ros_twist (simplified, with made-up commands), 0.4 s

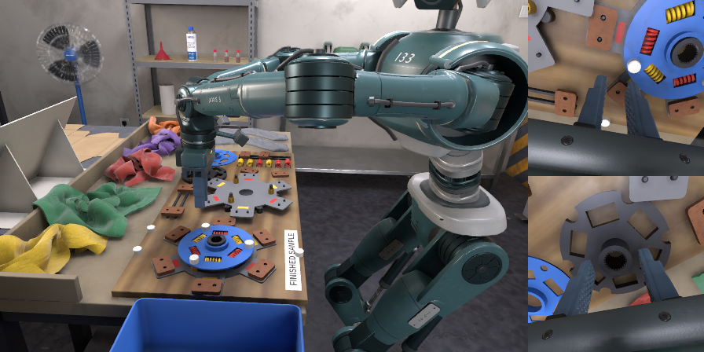R 587 -126 63, 0 0 -100, 34 94 0, 49. L 529 169 96, 1 0 -100, -2 100 0, 22. Base. Camera 366 847 455, 4 -91 -40, -100 -5 2

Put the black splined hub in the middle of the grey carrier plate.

right_twist: {linear: {x: 0.001, y: -0.001, z: -0.013}, angular: {x: 0.00, y: 0.00, z: 0.00}}
right_gripper: {position: 0.049}
left_twist: {linear: {x: 0.000, y: 0.000, z: 0.000}, angular: {x: 0.00, y: 0.00, z: 0.00}}
left_gripper: {position: 0.022}
cmd_vel: {linear: {x: 0.000, y: 0.000}, angular: {z: 0.000}}
